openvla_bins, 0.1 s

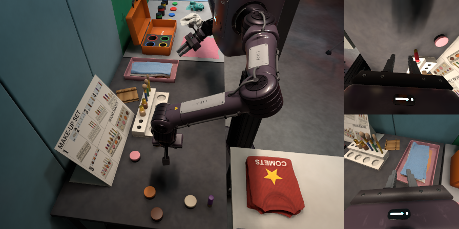R 44 -359 1392, -77 58 27, -30 -70 65, 26. L -9 128 988, 7 34 94, -99 -7 10, 36. Base. Camera 963, -3 -67 -74

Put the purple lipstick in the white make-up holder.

128 128 128 128 128 128 61 137 138 119 128 128 128 83 128 128 128
